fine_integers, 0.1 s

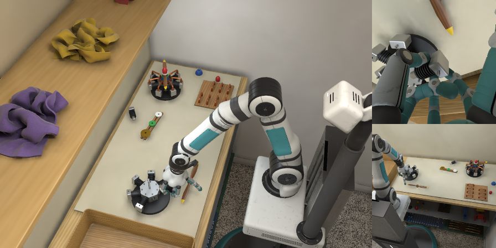R 482 74 117, 17 2 -99, 0 100 3, 29, tips 0 -24 148, 112 -36 129, 12 18 147, -13 18 146, 20 7 93. Base. Camera 180 900 1487, 19 -65 -74, -96 -28 0
48224,7365,11700,35,29734,375,2941,0,-2447,14767,11174,-3590,12938,1207,1825,14670,-1270,1768,14645,1959,691,9327,0,0,0

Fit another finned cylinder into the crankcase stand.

47434,8063,8296,-228,29832,342,1469,0,-1216,14204,11177,-3596,12931,856,801,14175,-977,884,14231,1947,691,9329,-1,-5,1
